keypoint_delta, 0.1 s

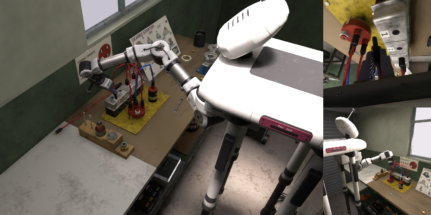R -215 973 1157, 48 83 29, -75 23 62, 13. Base. Camera 1145, 3 68 73, 100 -4 0

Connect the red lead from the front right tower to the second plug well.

R487495525489505507512495495
